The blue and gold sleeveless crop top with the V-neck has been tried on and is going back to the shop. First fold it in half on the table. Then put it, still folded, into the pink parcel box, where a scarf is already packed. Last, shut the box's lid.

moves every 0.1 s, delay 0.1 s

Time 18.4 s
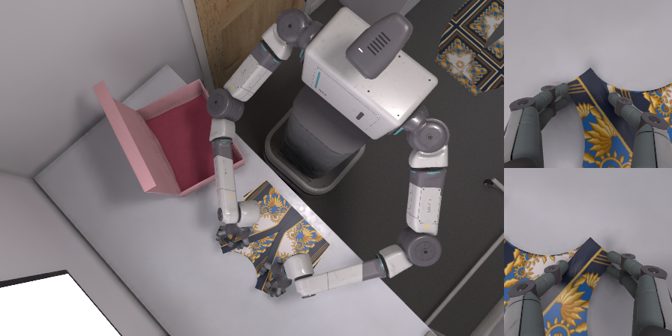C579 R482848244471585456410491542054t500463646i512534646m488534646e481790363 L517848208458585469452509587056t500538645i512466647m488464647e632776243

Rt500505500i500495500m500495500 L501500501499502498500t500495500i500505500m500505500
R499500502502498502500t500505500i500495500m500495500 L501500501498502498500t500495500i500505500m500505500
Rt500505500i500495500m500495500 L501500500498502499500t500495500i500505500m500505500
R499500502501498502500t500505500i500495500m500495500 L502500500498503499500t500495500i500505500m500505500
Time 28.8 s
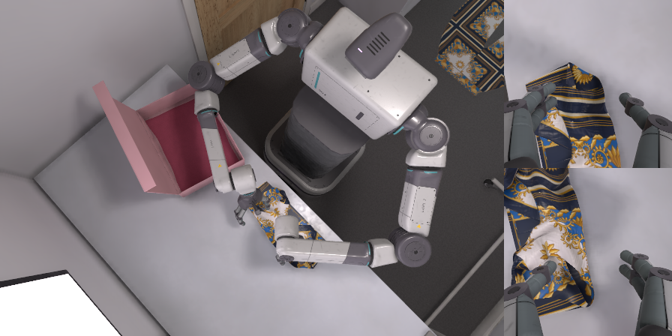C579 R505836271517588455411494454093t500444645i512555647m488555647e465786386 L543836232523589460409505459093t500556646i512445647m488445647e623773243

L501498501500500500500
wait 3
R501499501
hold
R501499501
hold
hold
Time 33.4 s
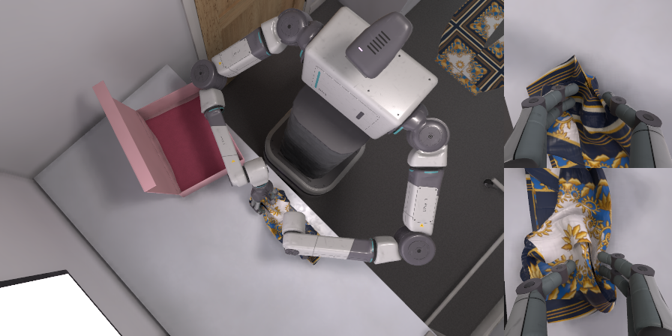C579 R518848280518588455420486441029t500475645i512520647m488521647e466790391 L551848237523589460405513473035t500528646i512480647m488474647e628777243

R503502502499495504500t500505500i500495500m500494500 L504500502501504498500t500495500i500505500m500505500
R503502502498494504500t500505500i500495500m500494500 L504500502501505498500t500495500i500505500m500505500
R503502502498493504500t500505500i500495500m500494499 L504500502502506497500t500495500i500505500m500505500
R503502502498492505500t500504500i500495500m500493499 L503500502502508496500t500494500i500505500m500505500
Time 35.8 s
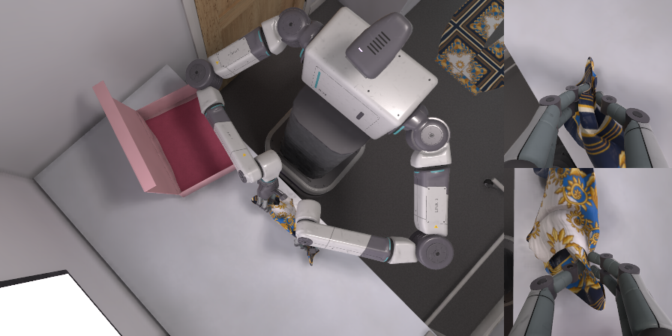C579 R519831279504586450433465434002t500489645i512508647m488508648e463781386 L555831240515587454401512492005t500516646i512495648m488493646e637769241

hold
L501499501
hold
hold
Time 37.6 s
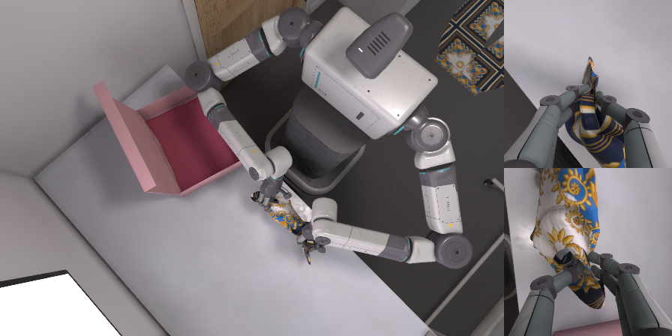C579 R517820281487586450433455441002t500489645i512508647m488508648e463776380 L554820242488589456401486498005t500517646i512496648m488493646e652764242

R490454514500505505500 L490453512501503515500t500485494i500513494m500507497
R486449518499504502500 L486449515501502512500t500484493i500514493m500508496
R484449519499503500500 L483448517501502508500t500482492i500515493m500509496
R482452521500502499500e490483517 L481450518501501505500
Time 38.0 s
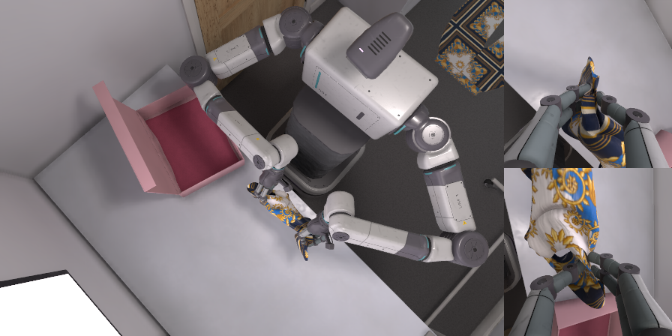C579 R512800288480585451432452445002t500489645i512507647m488508648e459766383 L549800248471586459405468501004t500516646i512497647m488494645e654758242

R480454522500501498500 L479453520501501504500
R477459527499501497500 L474459524501501504500
R473465532499502498500 L470465528500501503500
R468473536499503498500 L465473532500502503500
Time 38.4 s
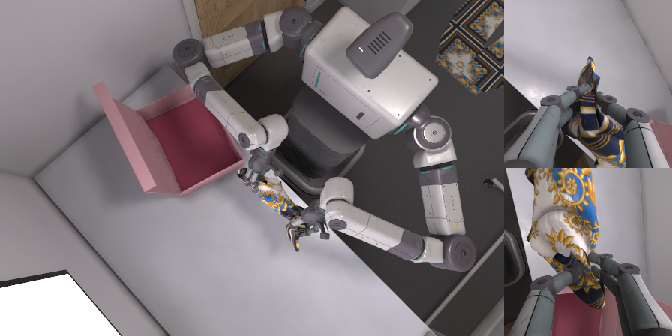C579 R504785297482585450429454446002t500489645i512507647m488508648e455761391 L540785256466585461407464501004t500516646i512497647m488494645e644756239

R466482538498503498500 L462481534500502502500e447493498
R465489541498503498500 L460488536501503502500e445494502
R465494541498503499500 L459493537501503502500
R465497541499503499500 L460498536501503502500
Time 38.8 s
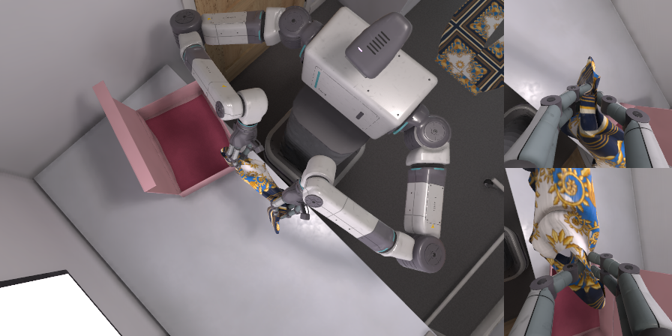C579 R488778315482584448426454451002t500489645i512507647m488508648e453757422 L521778273462585463408461505004t500516646i512497647m488494645e615753240

R465499540499504499500 L460498536500503502500i500514493
R465499540499504499500 L461498535500503502500
R466499540498503499500 L461499535501503502500
R465498541498503499500 L460499536501503502500
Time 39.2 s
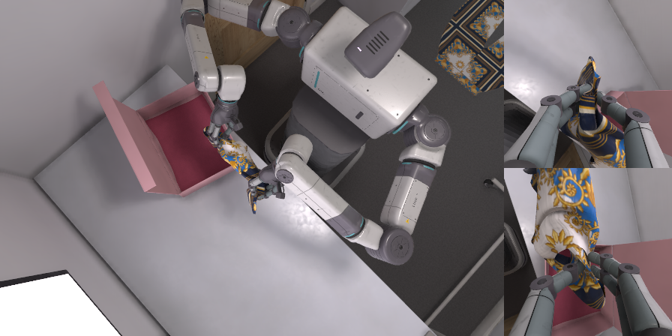C579 R473778332481583447423454456002t500489645i512507647m488508648e463750452 L504777289459584465409459508004t500516646i512497647m488494645e594751247

R465498540499503499500 L461499535501504502500
R464498540499503499500 L460499535501504502500
R465499540498503499500e543474542 L460499534501503502500
R466499540498504499500e541480535 L461499534500503502500
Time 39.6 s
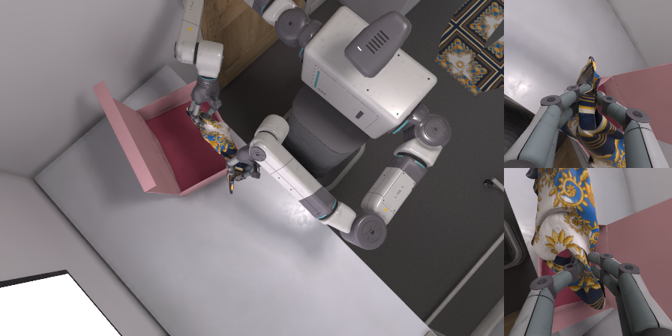C579 R458778350480582446420455460002t500489645i512507647m488508648e481738474 L486777304456584468410458511004t500516646i512497647m488494645e577750258

R465498540498504499500 L460499535500503502500
R466498539499503499500 L461498534501503502500
R469498537499503499500 L464498531501503502500
R477499528499502500500 L473499523501503502500
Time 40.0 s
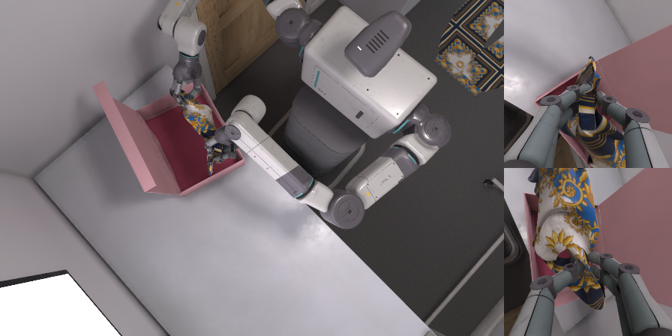C579 R445778364479581445418455465002t500489645i512507647m488508648e493733482 L472777318454584470411456514004t500516646i512497647m488494645e566748269

R484499520499502500500 L481499516
R490499512 L488499509
R494498508 L493498506500501501500
L497498503
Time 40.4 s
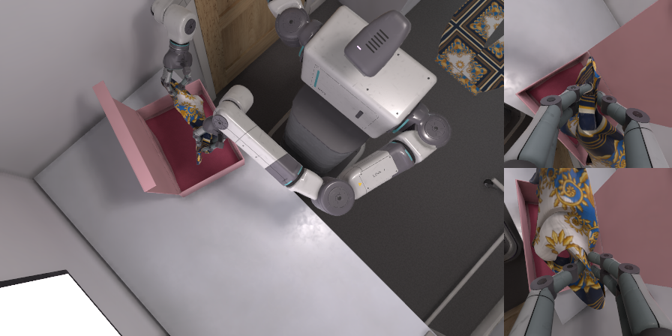C579 R438778372478580444417455467002t500489645i512507647m488508648e500732486 L463777325453583471412455516004t500517646i512497647m488494645e560747279

Lt500487495i500510496m500504498
Lt500491496i500507497m500501499
hold
R501498500 L502499499
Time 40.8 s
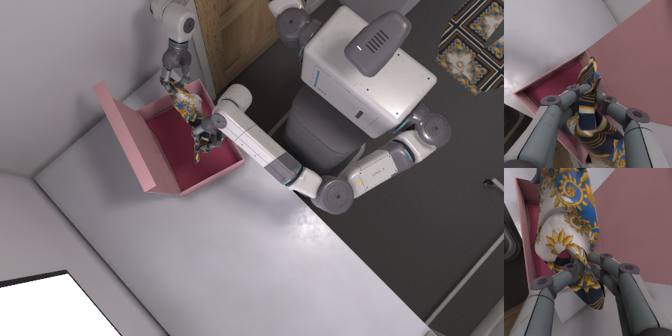C579 R438778373478580445417455468002t500489645i512507647m488508648e500732486 L463777325452583471412455516005t500517646i512497647m488492645e559747279

hold
L503499499t500491497
hold
L503498499
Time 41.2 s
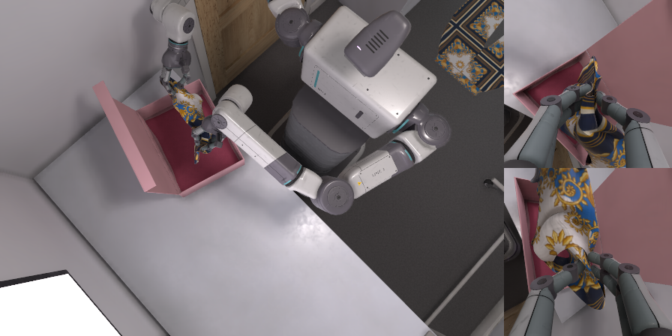C579 R438778373478580445417455467002t500489645i512507647m488508648e500732486 L463778325452583471412455516005t500517646i512497647m488492645e560747279

L502498499
hold
hold
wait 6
R502505501 L502505500
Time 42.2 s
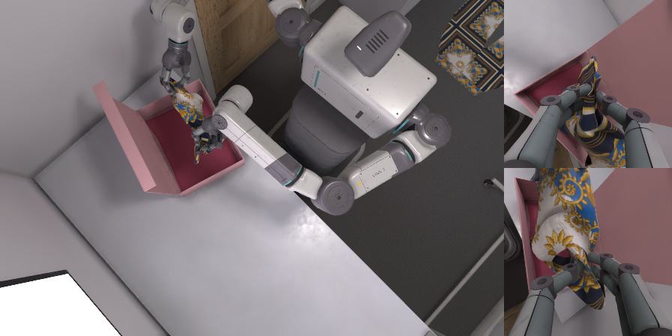C579 R438778373478580445417455467002t500489645i512507647m488508648e500732486 L463777325452583471412455516005t500517646i512497647m488492645e560747279

R503513501 L503514501
R504524501501501501500 L504525501501500500500
R504533501502501501500 L504533501
R505538501503501501500 L504538501
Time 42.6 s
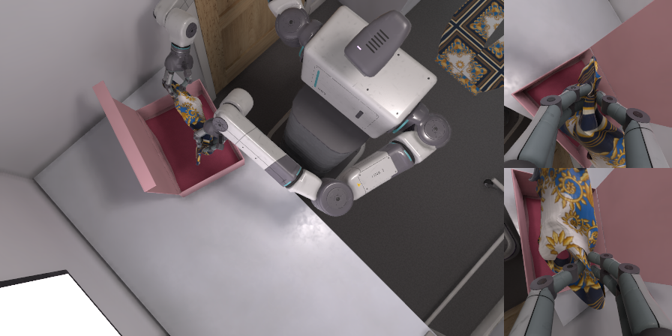C579 R439788373477581446417455468002t500489645i512507647m488508648e500731486 L464788325452583472412455516005t500517646i512497647m488492645e560752278

R505539501e492503497 L505540502501500499500e502524500
R505540502502501501500e491504496 L505541502
R505541502502501501500 L505543502
R505540501503501501500 L504540501501500500500t500489496m500504499
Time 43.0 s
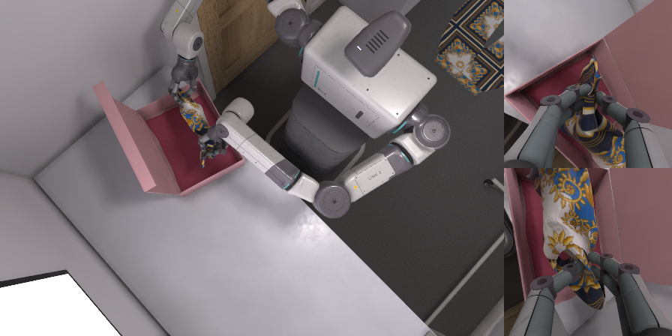C579 R440806374476582449417455467002t500489645i512507647m488508648e497732484 L465806326453584473412456515005t500517646i512497647m488492645e562761277

R503539501503501501500 L502539501t500490497m500503499
R500537499503501501500 L499538499501500499500t500489496i500509496m500505498
R496534497503501501500 L496535497501500499500t500490496i500508496m500504498
R491530494504502501500 L491531494501500499500t500488495i500509496m500505498
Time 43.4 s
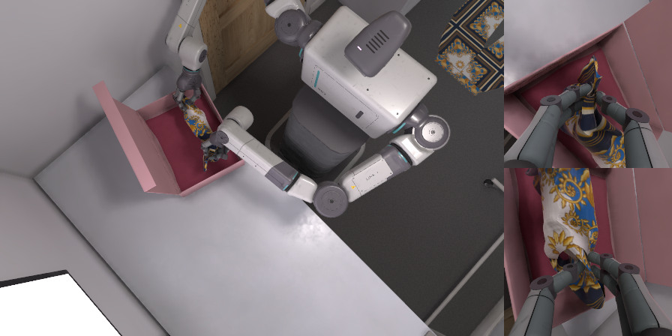C579 R440822373475584452417456466002t500489645i512507647m488508648e489734480 L465822325455585474411457514005t500517646i512497647m488492646e563768279

R487527492504502502500 L488527492502500499500t500487494i500510495m500506497
R484523491504501502500 L485523491502500499500t500485494i500512495m500508497
R483519490504501501500 L483519489501500499500t500484493i500513494m500509497
R482517490504501501500 L482517489501500499500t500482492i500514493m500509496
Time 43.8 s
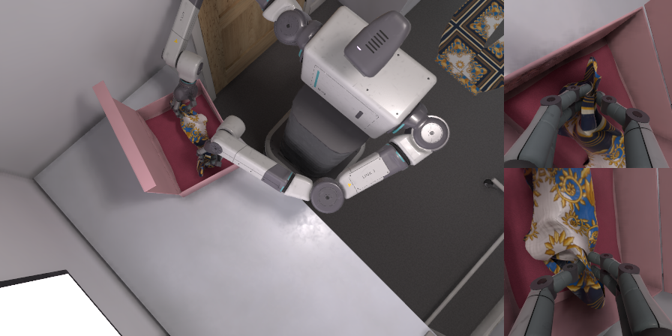C579 R433834369473586458417456465002t500489645i512507647m488508648e479741473 L458834322456586475410458513004t500516646i512497647m488493645e561772283

R482515490503501501500 L482515489m500509496
R483513490 L483513490
R485510491 L486511491
R487509493 L487509492
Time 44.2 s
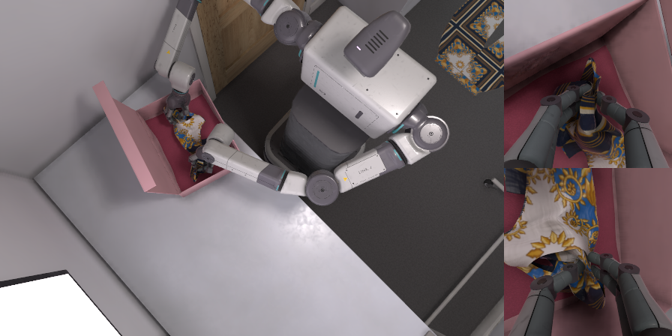C579 R425840365472587460417457464002t500489645i512507647m488508648e473747467 L450841318457587476410459513004t500516646i512497647m488494645e559774290

R489507494 L489506493
R493504496 L494503495500500500500
R498500499501500500500
Lt500485493i500512494m500507497
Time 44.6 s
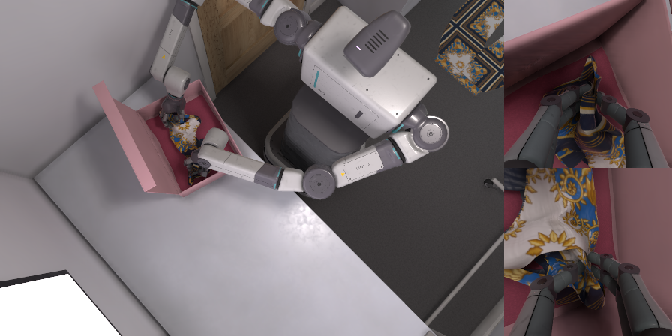C579 R421843364472588460417457464002t500489645i512507647m488508648e471749465 L446843316457587476410459513004t500516646i512497647m488494645e557774293

R502498500 Lt500489496i500509496m500503499
Lt500491497i500507497m500502499
hold
hold
hold
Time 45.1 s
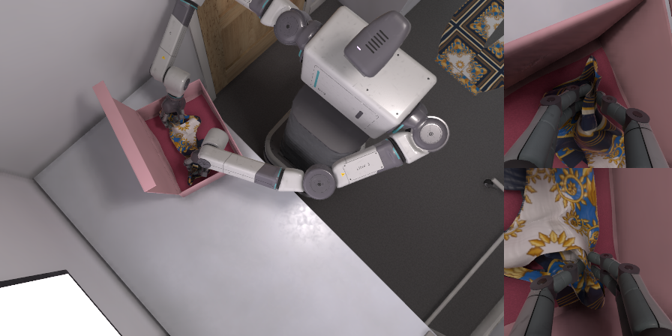C579 R422843364472588461417457464002t500489645i512507647m488508648e471749465 L446843316457587476410459513005t500517646i512497647m488493646e557774293

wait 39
R500497500t500516492i500485493m500484492 L501497499
R499496499t500508495i500494496m500493495 L499496499t500496498i500499499m500497500
R498495498t500492499i500510499m500510498 L498495498t500507499i500484500m500485501
R498496498t500481500i500522499m500521499 L498496498t500514499i500475499m500479501
R498496498t500479501i500524500m500523500 L499496499t500515500i500475500m500481501
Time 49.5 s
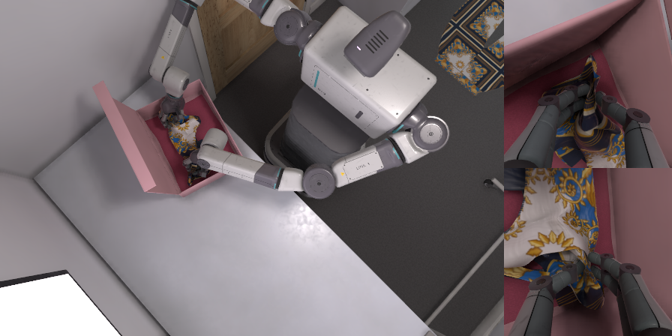C579 R421842363472588461417457464009t500485644i512511646m488512646e471750464 L445842315457587476410459513016t500520645i512489647m488485646e557774294

R499495498t500486501i500516500m500516500 L499495500t500509500i500484500
R499495499t500495500m500507500 L499495499i500493500m500495500
R498495499i500501500m500502500 L499495499
R498495498 L499495499
